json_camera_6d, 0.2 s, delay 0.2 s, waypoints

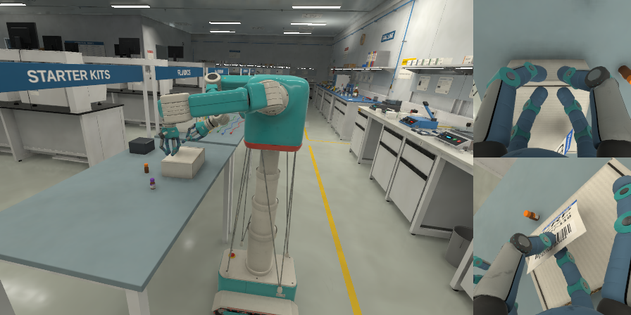R -257 -107 1240, -84 46 29, 53 81 23, 0, tips 0 -4 122, 76 0 122, 0 5 123, -76 0 122. L -309 -24 1096, -5 93 36, -79 18 -59, 19, tips 0 17 123, 17 0 123, 0 -16 123, -17 0 123. Base. Camera 538, 4 -93 -36
{"right": {"position": [-0.257, -0.107, 1.240], "rotation": [0.126, -0.350, 0.928, 0.532, 0.814, 0.235], "gripper": 0.000, "thumb": [0.000, -0.004, 0.122], "index": [0.076, 0.000, 0.122], "middle": [0.000, 0.005, 0.123], "ring": [-0.076, 0.000, 0.122]}, "left": {"position": [-0.309, -0.024, 1.096], "rotation": [0.613, 0.311, -0.726, -0.788, 0.184, -0.587], "gripper": 0.019, "thumb": [0.000, 0.017, 0.123], "index": [0.017, 0.000, 0.123], "middle": [0.000, -0.016, 0.123], "ring": [-0.017, 0.000, 0.123]}, "base": [0.000, 0.000, 0.000]}

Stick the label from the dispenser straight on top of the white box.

{"right": {"position": [-0.266, -0.095, 1.242], "rotation": [0.126, -0.350, 0.928, 0.532, 0.813, 0.235], "gripper": 0.000, "thumb": [0.000, 0.004, 0.117], "index": [0.076, 0.000, 0.121], "middle": [0.000, -0.007, 0.115], "ring": [-0.076, 0.000, 0.122]}, "left": {"position": [-0.309, -0.025, 1.100], "rotation": [0.615, 0.313, -0.724, -0.787, 0.187, -0.587], "gripper": 0.019, "thumb": [0.000, 0.017, 0.123], "index": [0.017, 0.000, 0.123], "middle": [0.000, -0.016, 0.123], "ring": [-0.016, 0.000, 0.123]}, "base": [0.000, 0.000, 0.000]}
